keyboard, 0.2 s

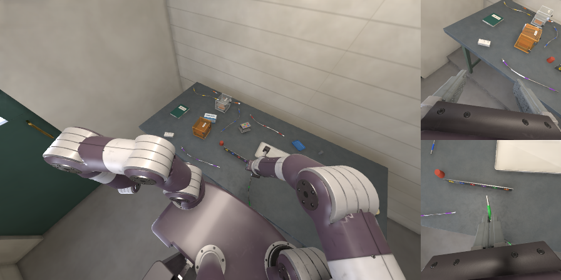R 226 695 289, 11 93 36, 96 0 -29, 4. L -301 694 331, 5 64 77, 100 2 -8, 94. Base. Camera 910, 0 83 56, 100 0 0

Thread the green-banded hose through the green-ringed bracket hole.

R> a2 f44 w10 e6 x4
